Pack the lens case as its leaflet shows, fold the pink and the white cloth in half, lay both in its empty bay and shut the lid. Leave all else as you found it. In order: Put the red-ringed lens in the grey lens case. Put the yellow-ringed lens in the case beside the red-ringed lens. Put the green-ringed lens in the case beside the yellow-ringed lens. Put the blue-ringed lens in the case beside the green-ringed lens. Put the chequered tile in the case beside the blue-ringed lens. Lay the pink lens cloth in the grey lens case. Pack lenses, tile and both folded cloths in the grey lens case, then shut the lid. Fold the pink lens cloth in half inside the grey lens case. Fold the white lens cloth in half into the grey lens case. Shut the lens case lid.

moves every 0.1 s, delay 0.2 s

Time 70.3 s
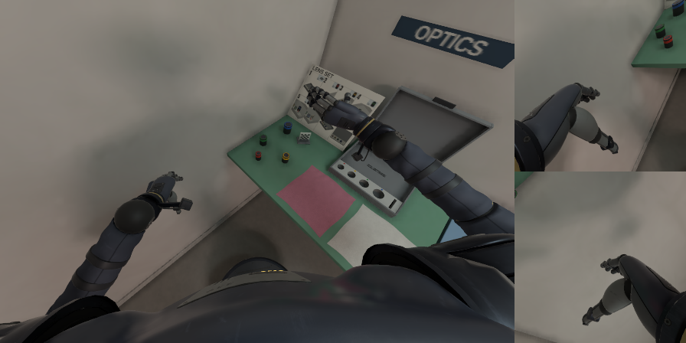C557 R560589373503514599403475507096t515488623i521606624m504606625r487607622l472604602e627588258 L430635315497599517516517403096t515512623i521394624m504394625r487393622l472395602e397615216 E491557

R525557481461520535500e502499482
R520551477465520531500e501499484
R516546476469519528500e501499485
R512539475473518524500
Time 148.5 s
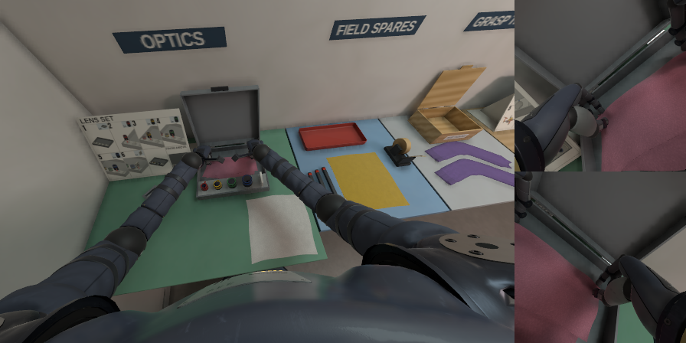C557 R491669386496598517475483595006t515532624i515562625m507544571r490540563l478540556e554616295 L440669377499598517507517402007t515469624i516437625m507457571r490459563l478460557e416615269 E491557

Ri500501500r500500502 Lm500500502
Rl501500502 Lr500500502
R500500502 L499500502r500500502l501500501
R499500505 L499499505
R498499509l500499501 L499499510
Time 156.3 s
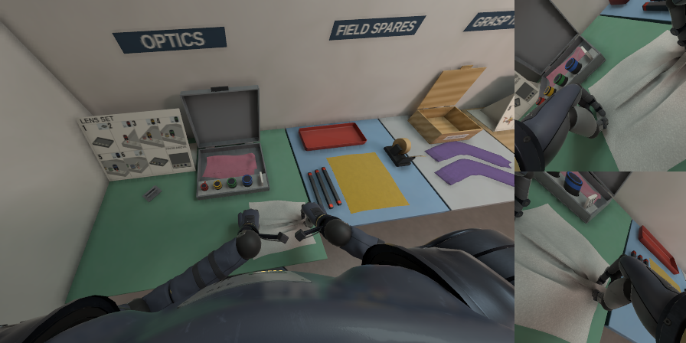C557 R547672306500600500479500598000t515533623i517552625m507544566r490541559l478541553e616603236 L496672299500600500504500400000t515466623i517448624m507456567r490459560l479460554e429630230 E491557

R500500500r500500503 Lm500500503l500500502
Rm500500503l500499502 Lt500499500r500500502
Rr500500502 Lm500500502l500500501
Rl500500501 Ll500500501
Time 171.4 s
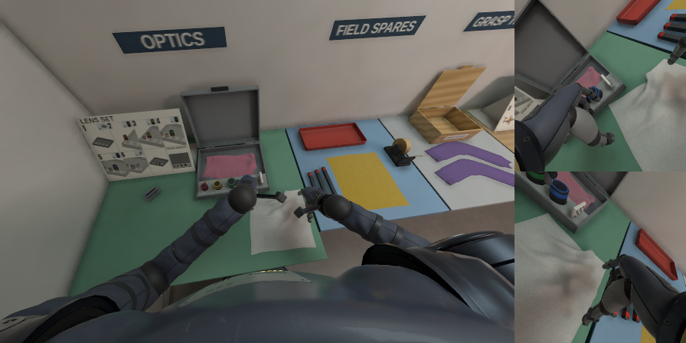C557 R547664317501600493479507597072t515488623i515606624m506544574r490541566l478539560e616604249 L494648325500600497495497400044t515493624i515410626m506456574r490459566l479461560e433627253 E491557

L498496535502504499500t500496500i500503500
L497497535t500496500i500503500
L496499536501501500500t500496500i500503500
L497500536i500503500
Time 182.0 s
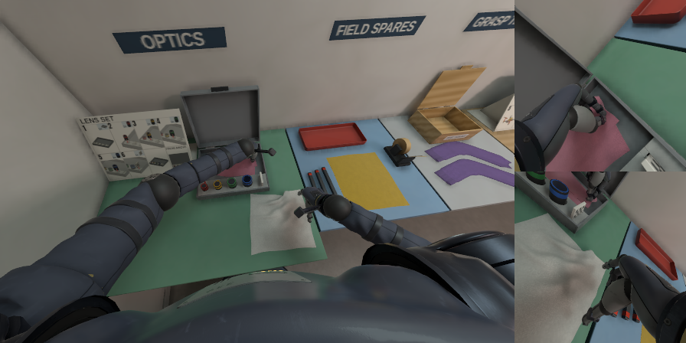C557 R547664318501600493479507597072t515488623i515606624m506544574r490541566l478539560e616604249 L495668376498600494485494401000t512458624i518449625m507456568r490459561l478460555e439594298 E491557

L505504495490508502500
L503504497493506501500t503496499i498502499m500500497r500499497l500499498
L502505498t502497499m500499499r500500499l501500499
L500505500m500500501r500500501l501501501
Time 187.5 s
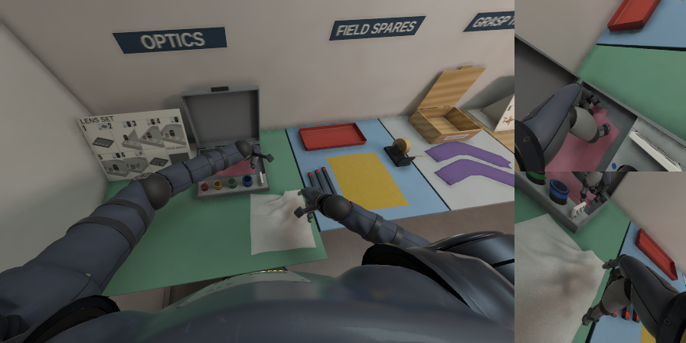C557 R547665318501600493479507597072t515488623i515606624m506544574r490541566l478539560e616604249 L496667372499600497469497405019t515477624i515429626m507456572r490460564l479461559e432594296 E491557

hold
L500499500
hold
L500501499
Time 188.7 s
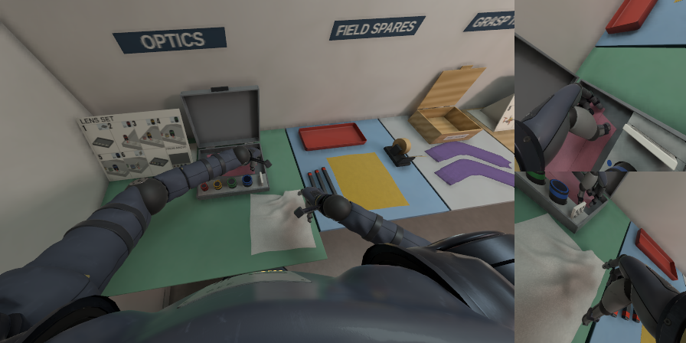C557 R547665318501600493479507597072t515488623i515606624m506544574r490541566l478539560e616604249 L495670370501600501466501406018t515476625i515430626m507457574r490460566l479461560e431597294 E491557

L500503500
hold
hold
L499503502501498500500t501509500i499493500
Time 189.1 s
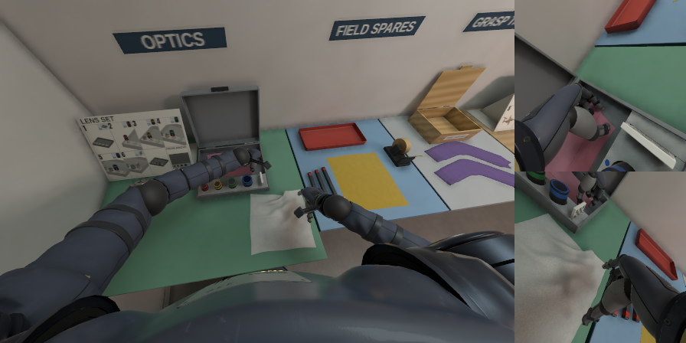C557 R547665318501600493479507597072t515488623i515606624m506544574r490541566l478539560e616604249 L495670370501600501466501406018t514476625i515430626m507457574r490460566l479461560e431597294 E491557

L499503504501496500500t502519499i500484500
L499503504500495500500t502524499i500483500
L499503504500495500500t501522498
L499503504500495500500t501515498
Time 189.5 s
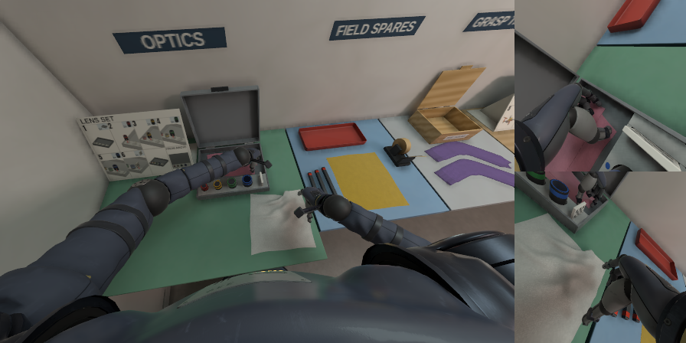C557 R547665318501600493479507597072t515488623i515606624m506544574r490541566l478539560e616604249 L495671372501600502471502404046t516496624i515413626m507456574r490460566l479461560e432597294 E491557

L499502504500494500500t500507499
L500502504500494500500t499491502i500506500
L500501504500495500500t500475502i501518499m500500497r500500497l500499498
L500501504500495501500t501462499i502529496l501500497
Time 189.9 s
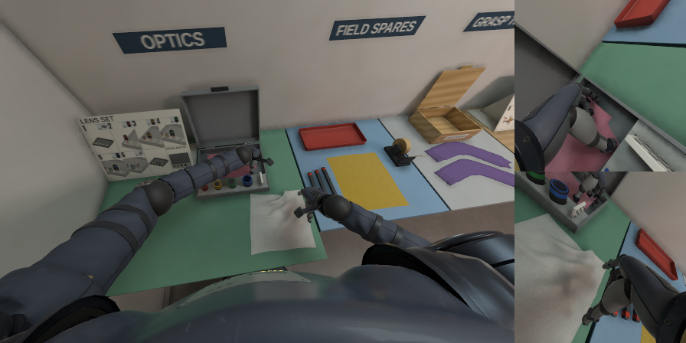C557 R547664318501600493479507597072t515488623i515606624m506544574r490541566l478539560e616604249 L495671374501600501479501402051t515502624i515415626m507456574r490460566l479461559e435598294 E491557

L499503505501495501500t502464495i502527494m500500497r500500497l501500497
L499503504501497500500t501478495i501515496m500500497r500500497l501499497
Lt501493499i500504500m500500497r500500497l501500498
Lt500502502i499497503m500500497r500500497l500500498
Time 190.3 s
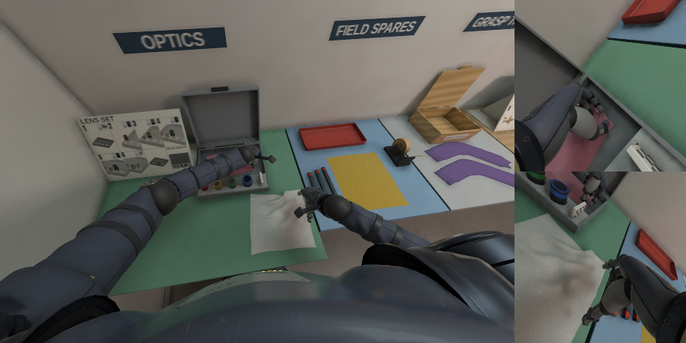C557 R547665318501600493479507597072t515488623i515606624m506544574r490541566l478539560e616604249 L495671375500600501484501401000t516465621i517444621m507456570r490460562l479461556e438598295 E491557

L500500499t500505503i499496503m500500497r500500497l500500498
Lm500500497r500499498
Lt499503501m500499498l500499499
Li499499501m500500501r499499501l500499500
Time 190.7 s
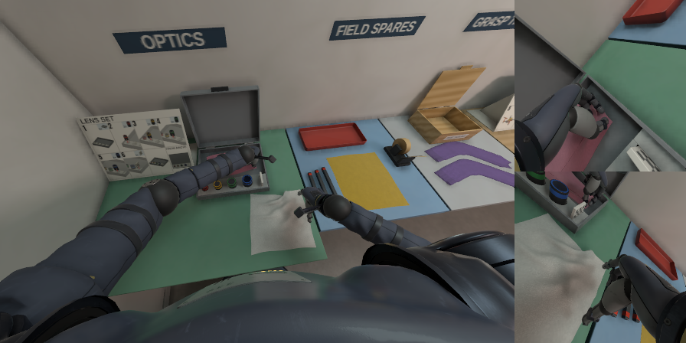C557 R547664318501600493479507597072t515488623i515606624m506544574r490541566l478539560e616604249 L495671375500600502484502401002t516466623i516441624m507456566r490460558l479460553e438598295 E491557

Ll500500501
L500501500t499504501i499496501r500500502
L500500500t499507501i499492501m499499504r500502503l501502503
L500498500499501500500t499509501i499490501m499500504r500502504l501502503
L500496501t500508501i500491501l500500505
L500494501499502501500i500496500m500500502r500500502
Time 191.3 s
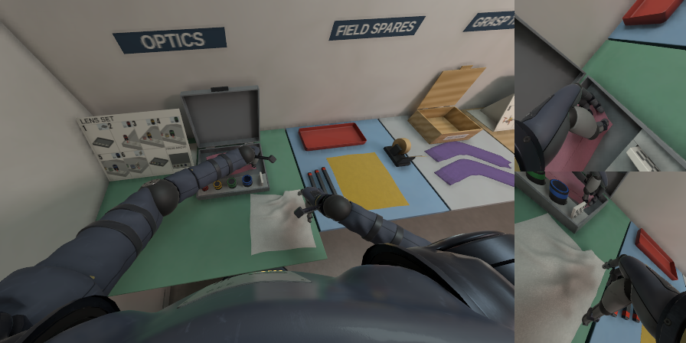C557 R547665318501600493479507597072t515488623i515606624m506544574r490541566l478539560e616604249 L495671375500600501484501401012t515472624i515434625m506456570r490461562l479461556e437598295 E491557

L500493501499504501500m500500502r500500502l500500502
L499494501500508501500m500500502
L499496502501511502500m500500502r500499501e494493505
L498499502501514503500m500500502r500499501e494492505
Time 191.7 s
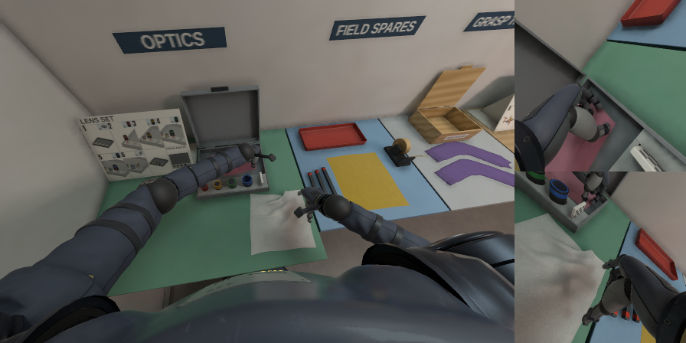C557 R547665318501600493479507597072t515488623i515606624m506544574r490541566l478539560e616604249 L495668375500600500479500402018t515477624i515430625m506456572r490461565l478461559e436596296 E491557

L497500502501517504500t500499500
L496500502502518504500
L497499502502518503500
L497499501502518503500
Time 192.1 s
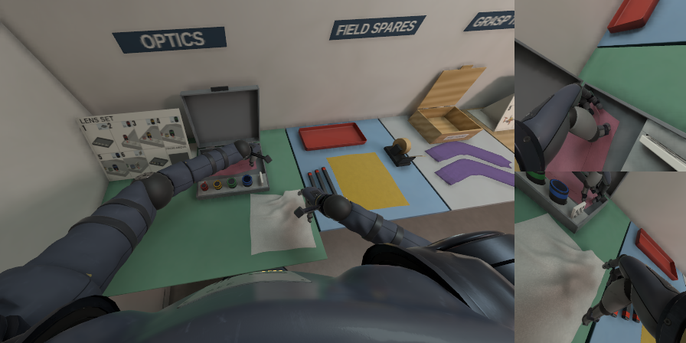C557 R547664317501600493479507597072t515488623i515606624m506544574r490541566l478539560e616604249 L494668376495600503458500409018t515476624i515430625m506457574r490460566l479461560e434593298 E491557

L498500501502518503500
L497501502502519503500
L498500502503519503500
L498499503503518503500
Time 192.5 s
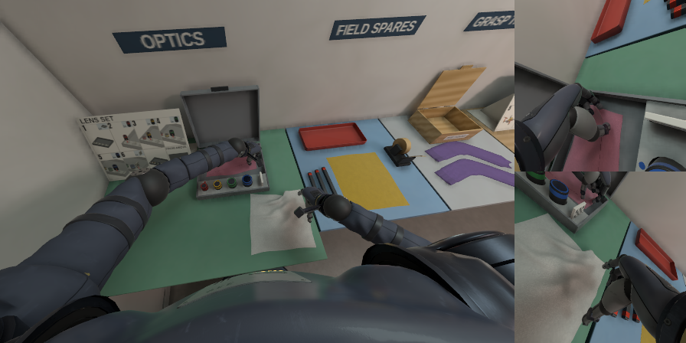C557 R547664318501600493479507597072t515488623i515606624m506544574r490541566l478539560e616604249 L493668377491599508433500426018t515476624i515430625m506457574r490460566l479461560e433591299 E491557

L498499502503518502500
L498500502504518502500
L497501502504519502500
L498500502503518502500
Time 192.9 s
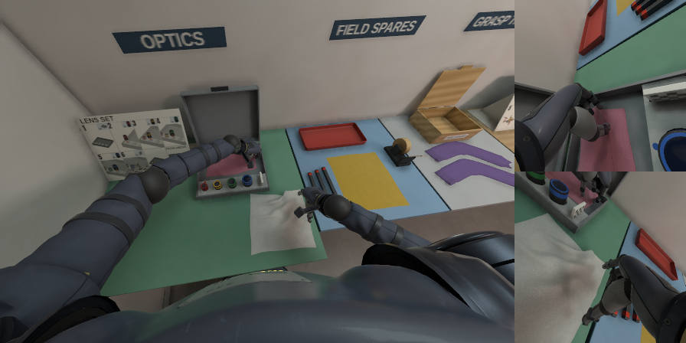C557 R547664318501600493479507597072t515488623i515606624m506544574r490541566l478539560e616604249 L492667379491598515418501443018t515476624i515430625m506457574r490460566l479461560e434590299 E491557

L499500502503516502500
L499500501503512501500
L499500501502508501500
L499500501501504500500
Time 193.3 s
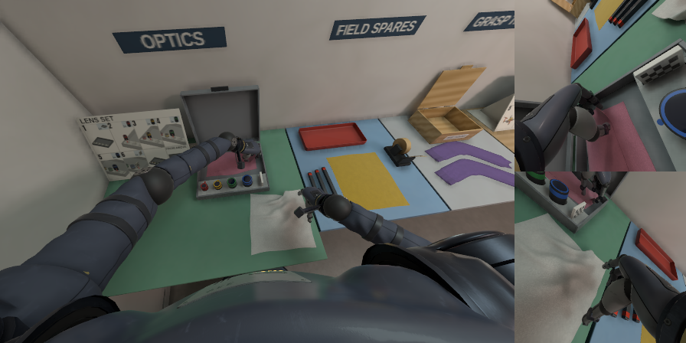C557 R547664317501600493479507597072t515488623i515606624m506544574r490541566l478539560e616604249 L491667380492597521406500465018t515476624i515430625m506457574r490460566l479461560e436591299 E491557

L500500500
hold
hold
Lt500497500i500503500
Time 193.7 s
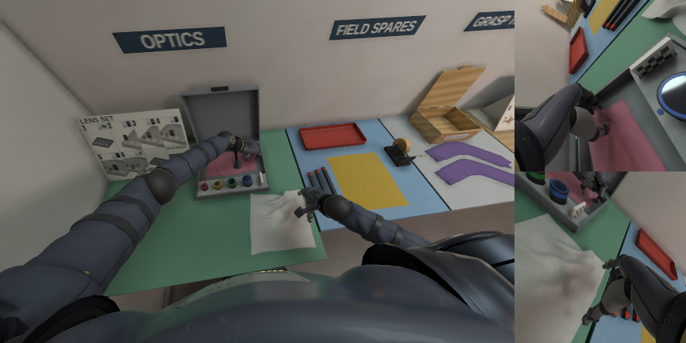C557 R547664318501600493479507597072t515488623i515606624m506544574r490541566l478539560e616604249 L491667380494597523405501470018t515476624i515430625m506457574r490460566l479461560e437592299 E491557

Lt500496500i500504500
L500500501500500501500t500496500i500504500
Lt500496500i500504500
Lt500497500i500504500
L499500500t500497500i500504500
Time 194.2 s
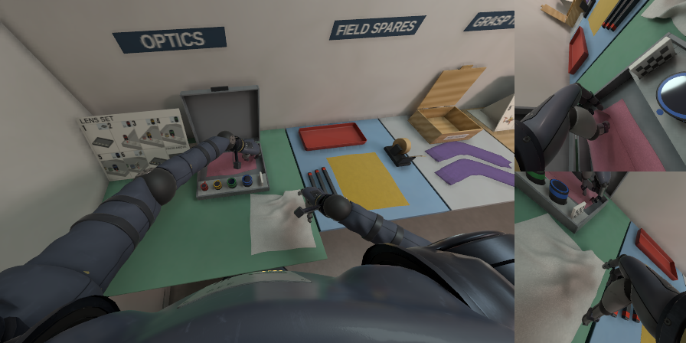C557 R547664318501600493479507597072t515488623i515606624m506544574r490541566l478539560e616604249 L491667380493597523405500470011t515471624i516434625m506456574r490460566l479461560e438591299 E491557

Lt500497500i500504500
Lt500497500i500505500
Lt500496500i500505500
Lt500496500i501505500
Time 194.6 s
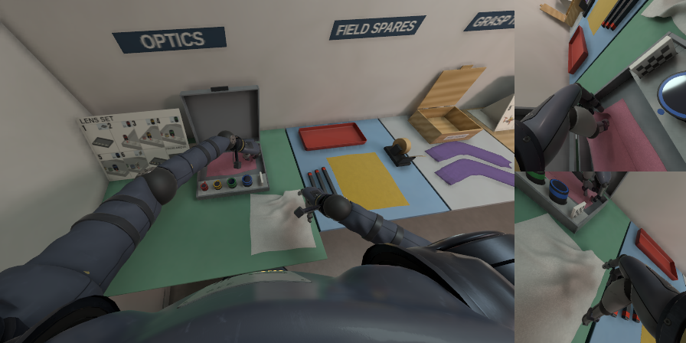C557 R547664318501600493479507597072t515488623i515606624m506544574r490541566l478539560e616604249 L491667380493597523405500470005t515468624i516439625m506456574r490460566l479461560e438591299 E491557

Lt500496500i501505500
Lt500496500i501505500
Lt499496500i500505500
Lt499496500i500505499
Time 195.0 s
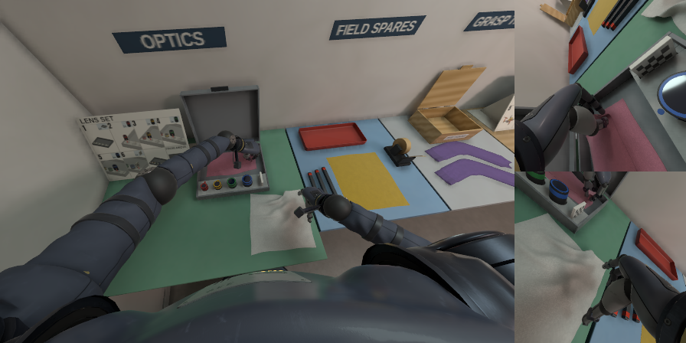C557 R547664318501600493479507597072t515488623i515606624m506544574r490541566l478539560e616604249 L491667380493597523405500470000t516463624i517445626m506456574r490460566l479461560e438591299 E491557

Lt500495500i501506498
Lt500494500i501506498
hold
Lt501493498
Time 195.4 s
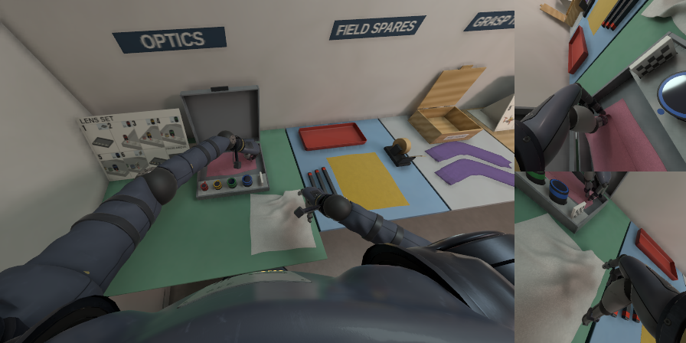C557 R547664318501600493479507597072t515488623i515606624m506544574r490541566l478539560e616604249 L491668380493597523405500470000t515461625i517447626m506456574r490460566l479461560e438591299 E491557

Lt501489496i502510497m500500498r500499498l500499498
Lt501485494i502514495m500500497r500500497l501500497
Lm500500497r500500497l501499497
L500500500m500500497r500500497l501499497
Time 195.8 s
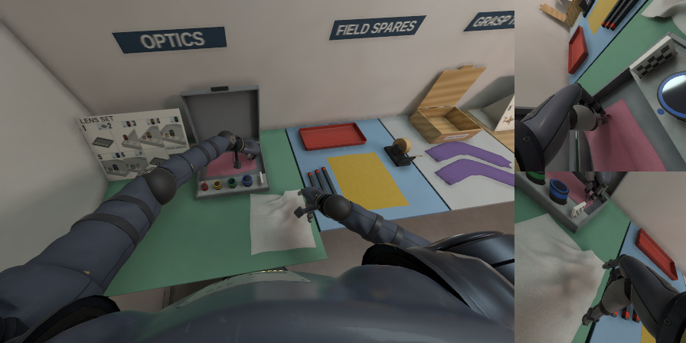C557 R547664318501600493479507597072t515488623i515606624m506544574r490541566l478539560e616604249 L491668380493597523405500470000t515461625i517447626m506456573r490459564l478461558e438591299 E491557

L500500501m500500497r500500497
L500500502m500500497r500500497l500500498
L500501502m500500497r500500497l500500498
L501500501m500500497l500500498
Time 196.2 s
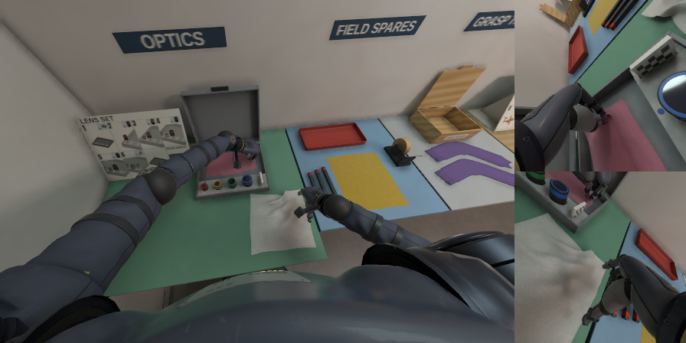C557 R547664318501600493479507597072t515488623i515606624m506544574r490541566l478539560e616604249 L491668381493597523405500470000t514461625i516448626m506456569r490460561l479460555e439591299 E491557

L501500501m500500497r500499498l500499498
Lm500500497
Lm500499498r500499498l500499499
Lm500499498r499499499l500499499
